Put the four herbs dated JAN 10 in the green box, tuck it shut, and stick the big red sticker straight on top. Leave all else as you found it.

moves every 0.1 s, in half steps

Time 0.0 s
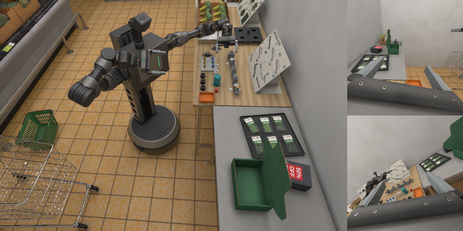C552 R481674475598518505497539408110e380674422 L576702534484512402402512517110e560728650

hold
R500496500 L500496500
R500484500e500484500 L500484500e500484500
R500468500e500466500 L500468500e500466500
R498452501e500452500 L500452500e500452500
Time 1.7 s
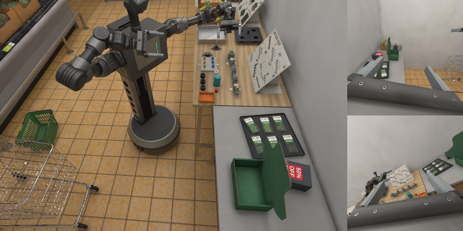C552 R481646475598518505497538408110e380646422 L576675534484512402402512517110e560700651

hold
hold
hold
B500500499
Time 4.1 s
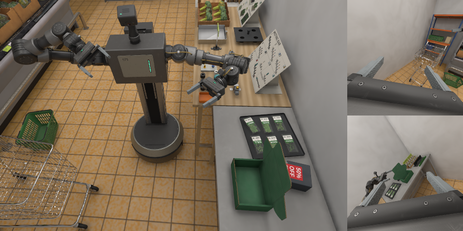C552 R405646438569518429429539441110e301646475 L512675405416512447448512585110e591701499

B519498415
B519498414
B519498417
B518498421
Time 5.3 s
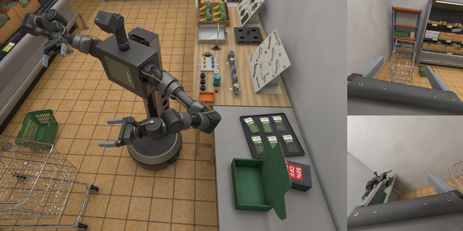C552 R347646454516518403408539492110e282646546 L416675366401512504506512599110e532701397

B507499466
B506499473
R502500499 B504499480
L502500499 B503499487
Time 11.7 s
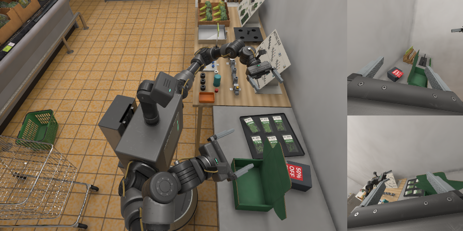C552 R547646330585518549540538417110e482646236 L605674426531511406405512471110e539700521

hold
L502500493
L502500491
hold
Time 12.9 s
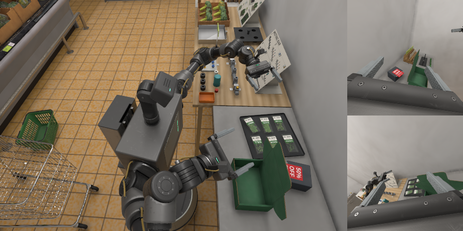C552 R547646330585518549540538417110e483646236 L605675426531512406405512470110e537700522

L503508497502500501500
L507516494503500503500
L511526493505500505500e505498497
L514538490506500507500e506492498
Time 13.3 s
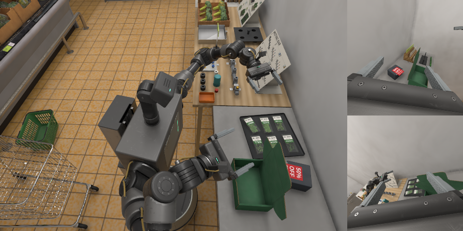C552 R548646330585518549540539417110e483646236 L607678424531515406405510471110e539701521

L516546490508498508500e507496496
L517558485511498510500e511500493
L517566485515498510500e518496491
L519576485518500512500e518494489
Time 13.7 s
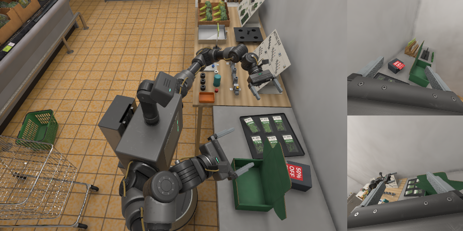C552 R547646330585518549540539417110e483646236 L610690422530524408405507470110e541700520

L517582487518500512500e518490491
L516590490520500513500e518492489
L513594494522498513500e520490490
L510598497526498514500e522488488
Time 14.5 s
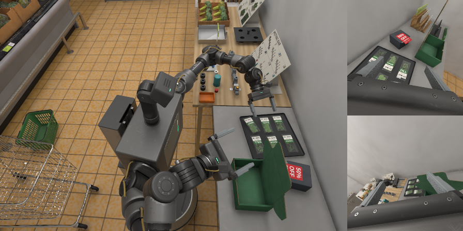C552 R548646330585518549540539417110e483646236 L614727422524557421404500471110e548695516

L498592532530498511500e512478492
L495584536530498511500e512480492
L492576539529498509500e509478494
L493568541527500507500e508480492
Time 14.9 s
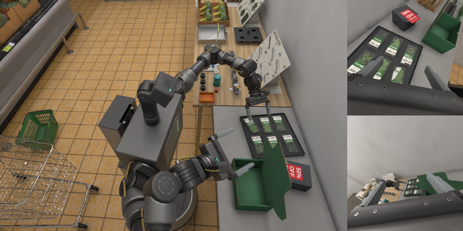C552 R548646330585518549540539417110e483646236 L613743429520572434405499470110e550691514

L493558543524500506500e506484492
L493550543522498506500e505484495
L491540538518498505500e501482498
L494532533516498504500e503486495
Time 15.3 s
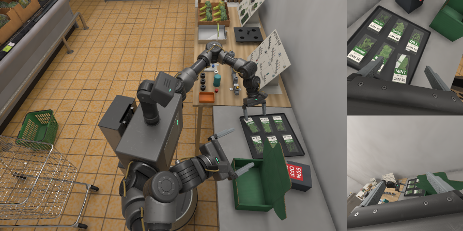C552 R548646330585518549540539417110e483646236 L612753437518581445405500469110e551688514

L494524524511500503500e503492495
L496516518509500502500
hold
L499502504
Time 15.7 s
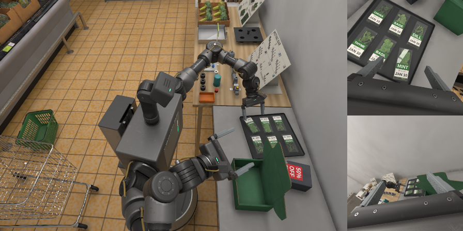C552 R548646330585518549540539417110e483646236 L611756440517584449405500469110e551687513

hold
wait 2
L500500500500500500465
hold
hold
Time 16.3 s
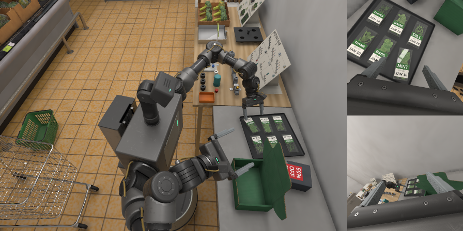C552 R548646330585518549540539417110e483646236 L611756440517584449405500469092e551687513

hold
hold
hold
L500514494
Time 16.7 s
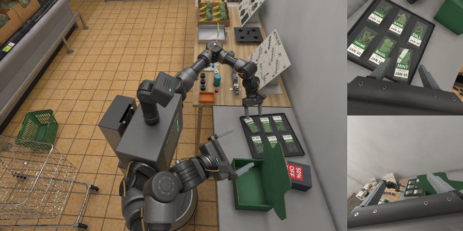C552 R547646330585518549540539417110e483646236 L611756440517584449405500469075e551687513

L504546482
L507574473500498500500
L511584470
L509572473
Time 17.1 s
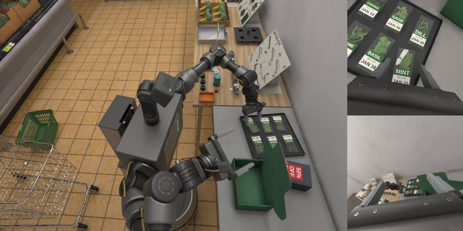C552 R548646330585518549540539417110e483646236 L613769435517584449405500468075e555690510

L505554480
L503532489
L500516494
hold
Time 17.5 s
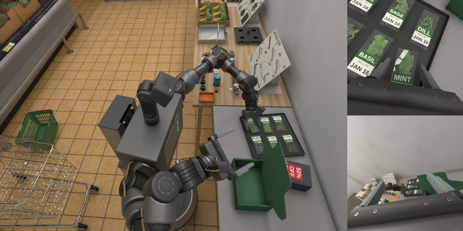C552 R547646330585518549540539417110e483646236 L613775433517584449405500468075e558694507

hold
hold
L500498500500500500478
hold
hold
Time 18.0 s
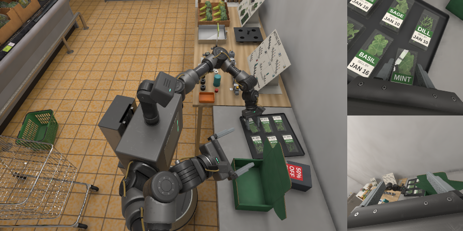C552 R547646330585518549540539417110e483646236 L613775433517584449405500468056e558694507

hold
R506506492504500507495 L500484500500500500496
R523520477510500520500 L499450498
R532532466517500531492 L492426486500502500500e495462503
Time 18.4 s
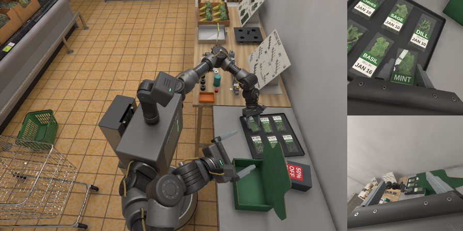C552 R550648328583523550537545419102e483648235 L613769433518584449405500468055e557692508

R530532467520502536500 L479428462500504500500e503462495
R527530470521502538495 L466442437500508500500e514472484
R529528469519502538500 L455458419500512500500
R535532468519502538494 L448466408500512500500
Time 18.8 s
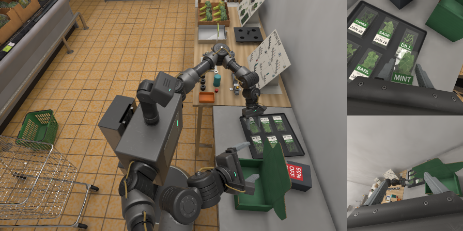C552 R556654321576537553522563426091e484654232 L606759420515584448404501474055e559687506

R538536465521502538500 L447470402501512502500
R538536463521502538495 L446470401501512502500
R536534463521502538500 L446468399500514500500
R531530469521502538497 L448470400500514500500e545472436
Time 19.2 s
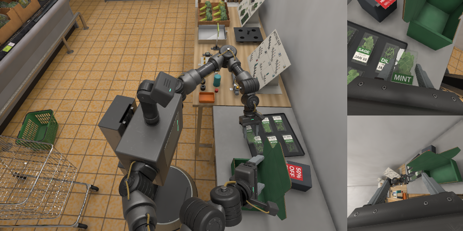C552 R563661314566547558503576435083e487660231 L596753400510584447402500482055e568683496

R525528477521504538500 L450472400498514501500e546470423
R523526479518504537494 L458478399498512501500
R529528476518504537500 L464482396500512500500
R534530472520504536494 L471488392500512500500
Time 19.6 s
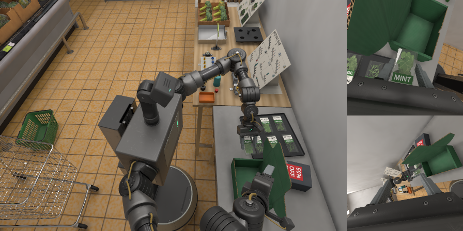C552 R569667310554555564481582446071e491663231 L588748380505584447400500490055e577678480

R535534470521506538500 L478492388500512500500
R532532473521506538496 L484496388500512500500
R527526478521506538500 L488498385500512500500e529492384
R524522483520506536494 L490500387498512501500e521496387
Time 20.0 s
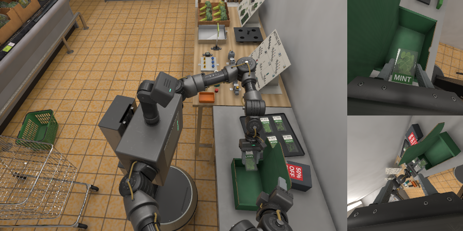C552 R575673305542558570458581459061e496666233 L585748358500585447400500499055e584677458

R524522483520506536500 L492500386498510501500e515498386
R528528480520506536494 L492500386498510499500e507498388
R530530480520506536500 L492500386499512498500e501498390
R526524483517506531500 L493500406499510498500
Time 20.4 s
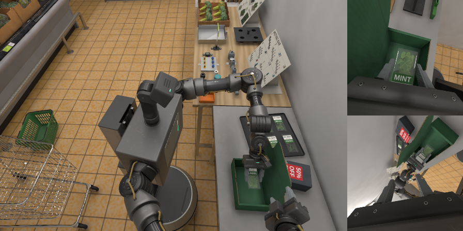C552 R580678301531557577437572472055e502667236 L584748335496584446400500507055e586676436

R514512492509504518500 L496498445
hold
hold
hold
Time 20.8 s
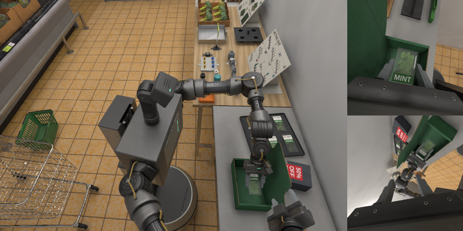C552 R581679301529556578433570474055e504667237 L583748331496584446400500507055e586677429

hold
hold
R501500496
L502500499
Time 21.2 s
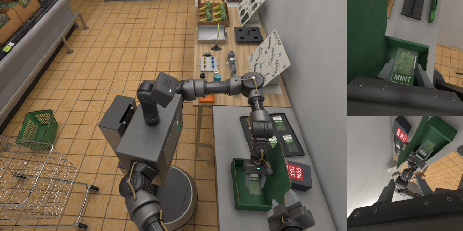C552 R582679300529556578433570474055e504667237 L583748331496584446400500507055e586677430

R500500500
hold
hold
hold
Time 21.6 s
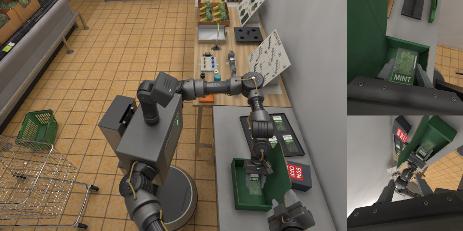C552 R582679300529556577433570474055e504667237 L584748331496584446400500507055e586677429

L498544501
L498588501
L499618502501500502500
L501612502
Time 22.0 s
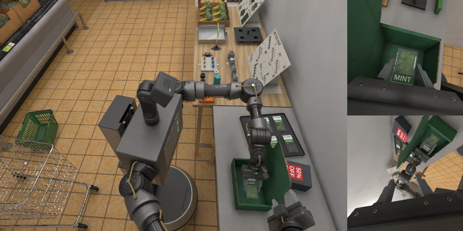C552 R582679300529556577433570474055e504667237 L584765331496584446400500508055e587686428

L498588501
R498498501 L498558501
L498526501
L498510501500500500515
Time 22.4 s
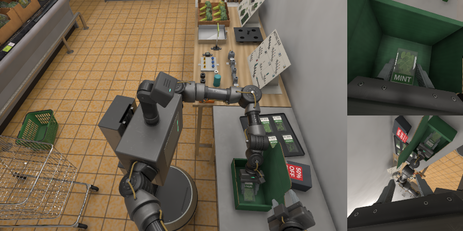C552 R582679300529556577433570474055e504667237 L583775331496584446400500507055e587696427

L500500500
hold
hold
R500500500501500502496 L500492500
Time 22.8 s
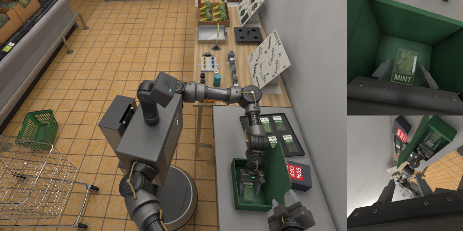C552 R582679300529556578433570474055e504667237 L583775331496584446400499508070e587696427

R506506498508502514500 L498452501
R513512494514506527489e518494514 L498410501
R522520490518508537500e524488520 L498386507
R527524486518508537493e525486522 L496394516
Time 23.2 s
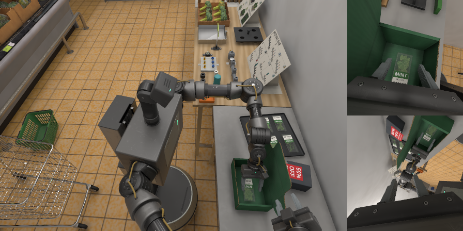C552 R585682298521554582420558483036e507666240 L583759332496584446400500507070e587686429

R530528488520508536500e532492527 L497414536500498500500
R528526490520508536496 L497440559500496500500
R527524493519510538500 L499464587500496500500
R524520498518510537500e533498530 L498484608500496500503e493482603
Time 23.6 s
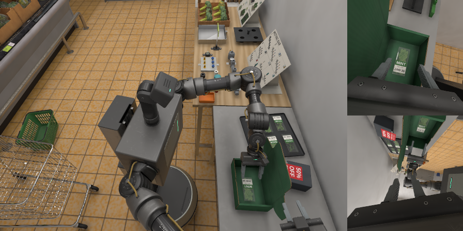C552 R590687296514547587408538494032e514665246 L582748345498584446400500505070e586677440

R525522500518510537500e533502530 L499496620501494502500
R525524500518510537500 L498500623501494502500
R525524500518510537500 L503502617500494500500
R524524504516510537500 L508504614502494499500
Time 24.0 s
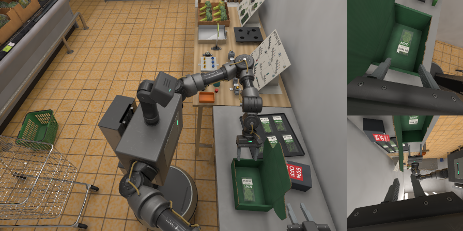C552 R595691296509539592401514504032e521666252 L582748368500584446400500501073e583677463

R531534516514508529500 L521508608502492501500
R536544527510506520500 L535510600501494502500
R529536523505502511500 L554516591500494500500e464512582
L568518583500494500500
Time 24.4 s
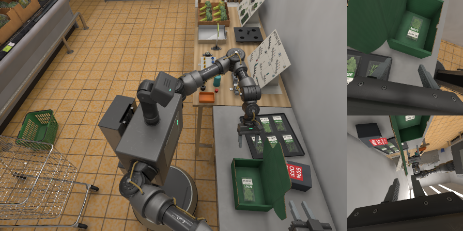C552 R601698300507534594400500507032e529671259 L590750387502584446400500496073e576679483

L582520573502492499500
L590524567502492499500
L597526561502494499500
L595526559500494500500
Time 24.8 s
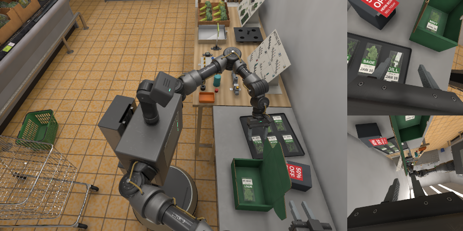C552 R601698300507534594400500507032e529671259 L608754401504585447400500492073e572682489

L562518539
L527508517
hold
hold
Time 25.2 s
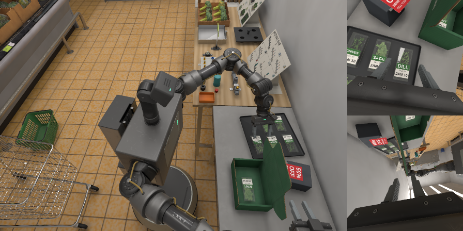C552 R601698300507534594400500507032e529671259 L614756404505584447400500490073e572684489

hold
hold
hold
R499500504
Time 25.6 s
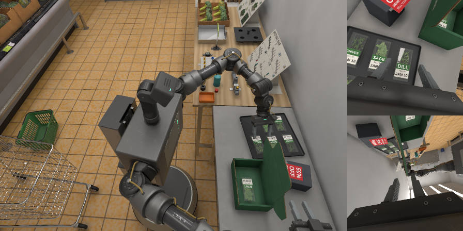C552 R601698300507534594400500507032e529670259 L614756404505584447400500490073e572684489

L498498501
hold
hold
hold
R500498500 L501532487
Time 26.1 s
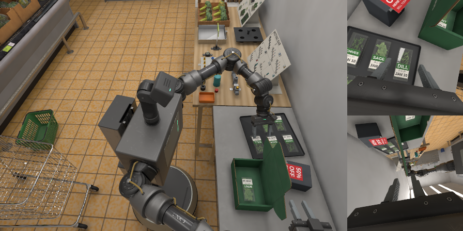C552 R601698301507534594400500507032e529671259 L614756404505584447400500490073e572684490

L501564475
L502584468
L504576470e521532470
L503560479e514524474
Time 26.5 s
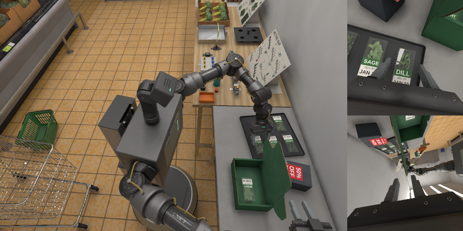C552 R601698301507534594400500507032e529671259 L614770399505584447400500490073e576690484

L500540485e510520483
L500520492500498500500
hold
hold
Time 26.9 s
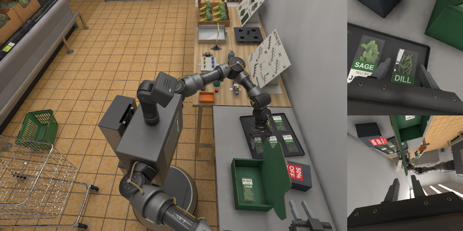C552 R601698301507534594400500507032e529671259 L614775397505584447401500490073e577693482

hold
L501500502500500500479
hold
hold
R500500500
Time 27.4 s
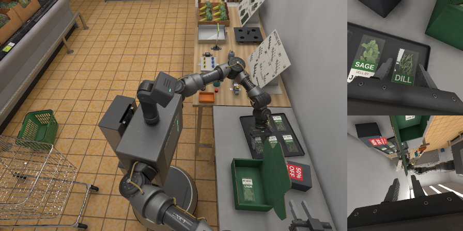C552 R601698301507534594400500507032e529671259 L615775397505584447401500490059e577693482

hold
hold
L498480499
L496444499500500500496
